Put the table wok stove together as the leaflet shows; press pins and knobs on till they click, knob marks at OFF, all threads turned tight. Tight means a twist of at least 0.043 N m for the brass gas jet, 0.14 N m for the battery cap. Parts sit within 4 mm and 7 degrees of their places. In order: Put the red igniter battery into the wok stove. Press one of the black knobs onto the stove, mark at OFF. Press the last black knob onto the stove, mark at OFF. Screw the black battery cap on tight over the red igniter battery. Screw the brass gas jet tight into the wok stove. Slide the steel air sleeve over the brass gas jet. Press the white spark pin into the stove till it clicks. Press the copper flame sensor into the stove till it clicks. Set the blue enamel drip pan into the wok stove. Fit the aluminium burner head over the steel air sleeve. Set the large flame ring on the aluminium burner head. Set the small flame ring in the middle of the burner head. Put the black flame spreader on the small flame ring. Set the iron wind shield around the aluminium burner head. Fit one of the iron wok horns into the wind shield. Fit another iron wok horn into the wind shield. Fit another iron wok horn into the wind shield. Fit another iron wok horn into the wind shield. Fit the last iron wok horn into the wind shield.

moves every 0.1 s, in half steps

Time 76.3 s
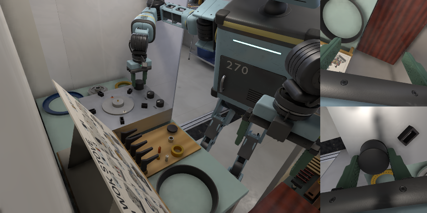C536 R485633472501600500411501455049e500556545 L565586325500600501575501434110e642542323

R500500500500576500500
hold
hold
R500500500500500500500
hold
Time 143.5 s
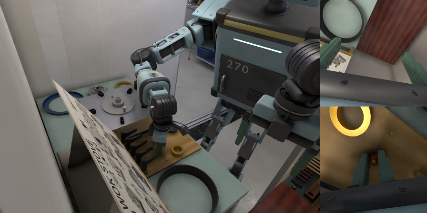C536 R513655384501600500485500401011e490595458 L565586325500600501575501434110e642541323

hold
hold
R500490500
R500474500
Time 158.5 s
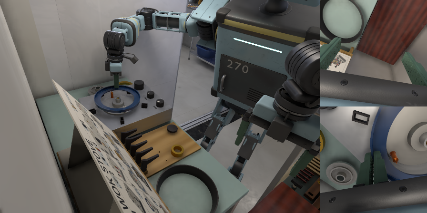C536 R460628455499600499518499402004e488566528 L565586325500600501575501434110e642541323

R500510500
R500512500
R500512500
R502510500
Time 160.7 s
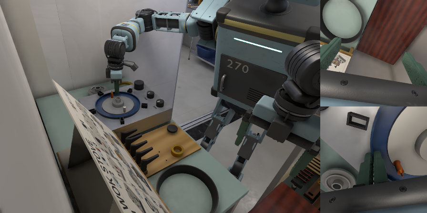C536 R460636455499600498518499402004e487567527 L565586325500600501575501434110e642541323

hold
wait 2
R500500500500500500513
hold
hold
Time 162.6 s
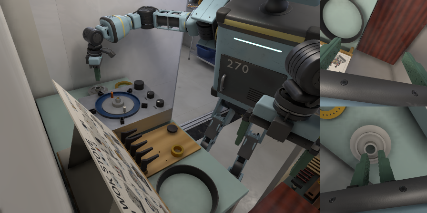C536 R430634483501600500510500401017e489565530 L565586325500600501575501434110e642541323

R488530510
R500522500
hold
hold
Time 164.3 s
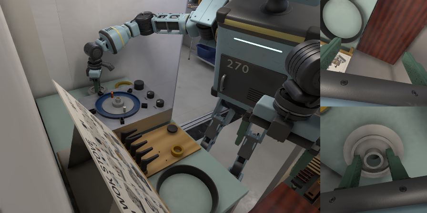C536 R428652484500600500510500400044e487571526 L565586325500600501575501434110e642541323

R500500500500500500460
R500500500500500500464
hold
R500498500
R500472500
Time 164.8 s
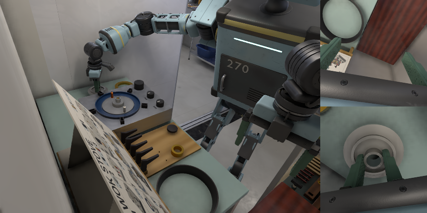C536 R428652484500600500510500400032e487571526 L565586325500600501575501434110e642541323

R500440500
R505412495
R511396484
R525402466
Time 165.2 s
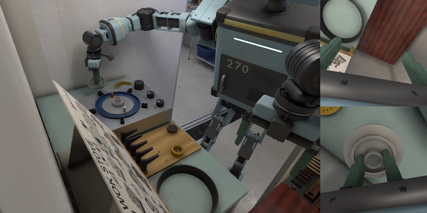C536 R429635482500600500510500400032e489565530 L565586325500600501575501434110e642541323

R539418444
R550440426
R559458413500498498500
R562468410
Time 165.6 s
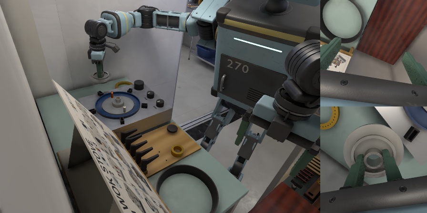C536 R440621467500600501510501401032e488565528 L565586325500600501575501434110e642541323

R562470408
R564472410
R564474410
R564478408e477514439
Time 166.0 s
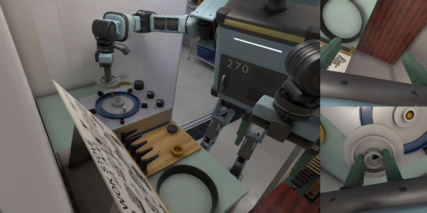C536 R454615448500600501510501401032e483569518 L565586325500600501575501434110e642541323

R562484410
R549510432
R533538455
R514546480
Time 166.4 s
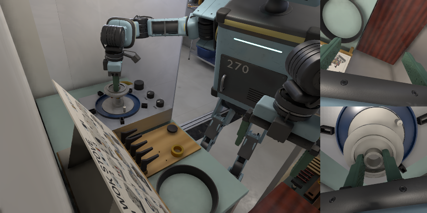C536 R465617433500600501510501401032e480573507 L565586325500600501575501434110e642541323

R505540495
R500522500
hold
hold
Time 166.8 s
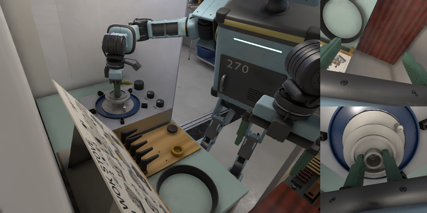C536 R465623432500600501510501401032e481575507 L565586325500600501575501434110e642541323

hold
R500500502
R500504502
R500508502
R500510500
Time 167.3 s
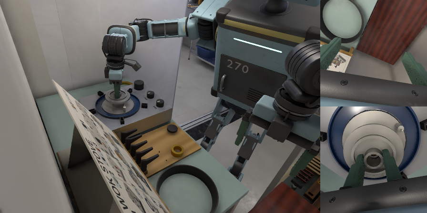C536 R465624432500600500510500401032e481575507 L565586325500600501575501434110e642541323

R500510500
R500510500
R500510500
R500510500
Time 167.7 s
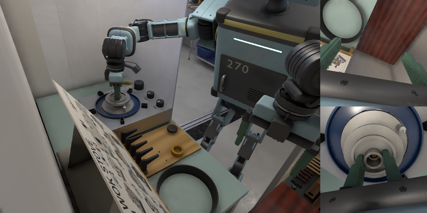C536 R465626432501600501510500401032e481576507 L565586325500600501575501434110e642541323

R500510500
R500508500
R500508500
R502510500
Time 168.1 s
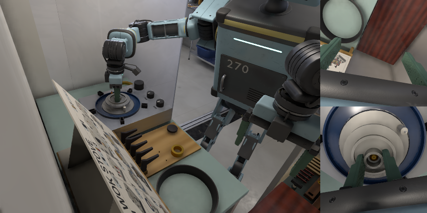C536 R465629432500600501510500401032e481577507 L565586325500600501575501434110e642541323

R502510500
hold
hold
R500498500
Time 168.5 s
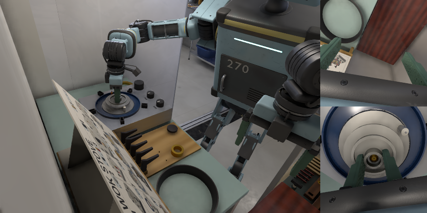C536 R465629432500600500510500401031e481577507 L565586325500600501575501434110e642541323

hold
hold
hold
hold
hold
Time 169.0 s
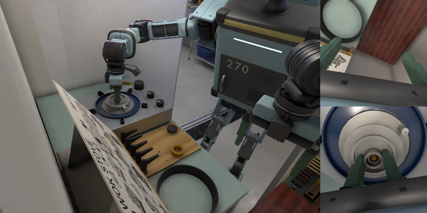C536 R465629432500600501510500401031e481577507 L565586325500600501575501434110e642541323

R500500500500500500510
hold
hold
L500500500
R502494500
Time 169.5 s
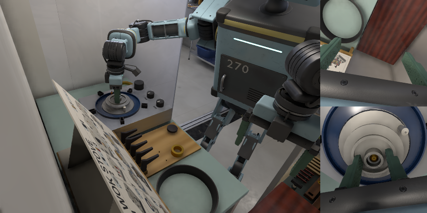C536 R465629432500600501510501401041e481577507 L565586325500600501575501434110e642541323

R502482500
R500468512
R498460532
R496472562
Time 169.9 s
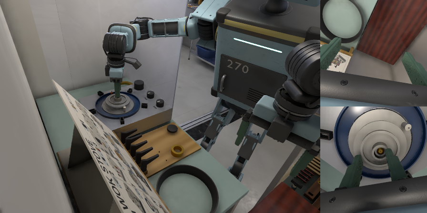C536 R465622437500600500511500401041e481574510 L565586325500600501575501434110e642541323

R495500593
R495522611
R496532617
R496534617
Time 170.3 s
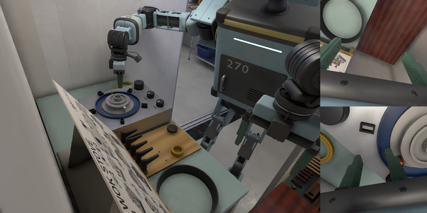C536 R464626458500600501510500401041e489564530 L565586325500600501575501434110e642541323

R495532615
R495534613
R495536613
R496540599
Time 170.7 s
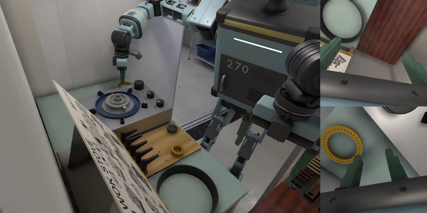C536 R463635486501600500510500401041e500550544 L565586325500600501575501434110e642541323

R497546573e521482518
R499546540
R497540516
R499530504
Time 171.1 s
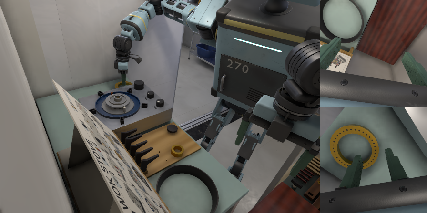C536 R462644494501600500510500401041e502548546 L565586325500600501575501434110e642541323

R500514500
hold
hold
hold
R501508496500500500487
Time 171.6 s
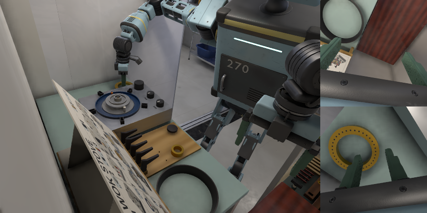C536 R462645494501600500510500401041e501549545 L565586325500600501575501434110e642541323

R501520494
R501536496
R500544500
R500542500
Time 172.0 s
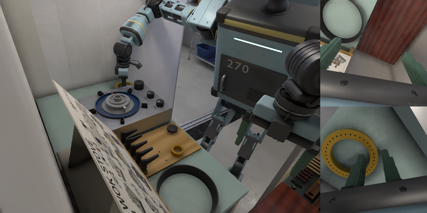C536 R463652493501600500510500401028e499552543 L565586325500600501575501434110e642541323

R498532500
R500518500
hold
hold
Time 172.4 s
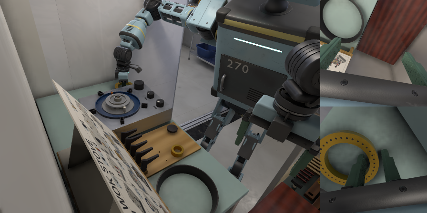C536 R462657493501600500510500401028e498554542 L565586325500600501575501434110e642541323

hold
R500500498500500500472
hold
hold
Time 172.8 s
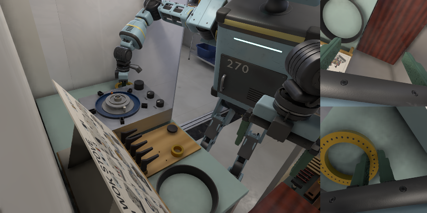C536 R462657493501600500510500401017e498554542 L565586325500600501575501434110e642541323

R500500500
R500484500
R500458500
R498428498
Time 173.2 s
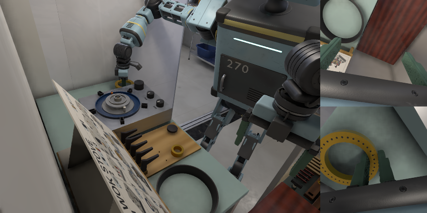C536 R462651493501600500510500401017e499552543 L565586325500600501575501434110e642541323

R500404492
R503400474
R503412450
R503432427
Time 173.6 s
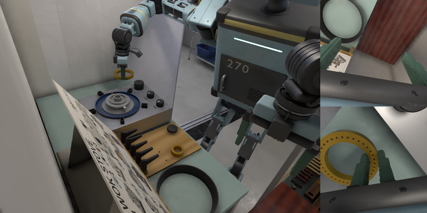C536 R463631485500600500510500401017e502547546 L565586325500600501575501434110e642541323

R503452407
R505468399
R505474395
R505476395
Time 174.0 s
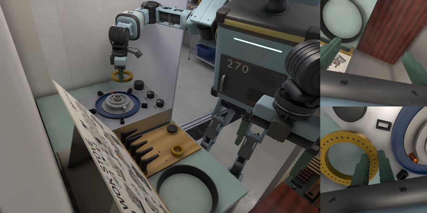C536 R464624463501600500510500401017e493559536 L565586325500600501575501434110e642541323

R505476395
R505476395e457552413
R505476395e461540405
R505476397500500500500
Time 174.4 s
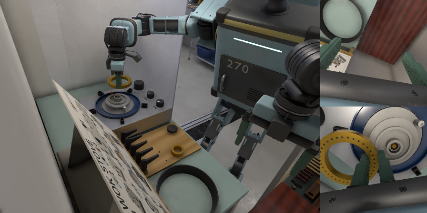C536 R465619440501600500510500401017e483571517 L565586325500600501575501434110e642541323

R507480396
R504488405
R504510425
R503526454
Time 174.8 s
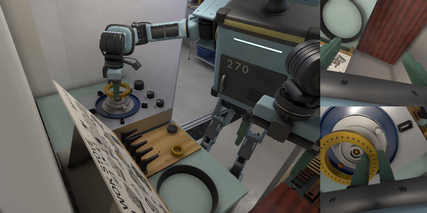C536 R466619421501600500510500401017e479577497 L565586325500600501575501434110e642541323

R501532482
R500526498
hold
hold
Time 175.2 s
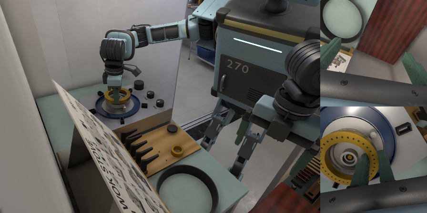C536 R466623420501600500510500401017e480580495 L565586325500600501575501434110e642541323

R502498502
hold
R500500502502500500500
R497504504504500501500
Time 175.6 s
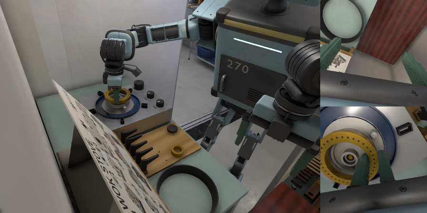C536 R466624420501600501510501401017e480580495 L565586325500600501575501434110e642541323

R499506504
R499508504
R500510502
R500510500
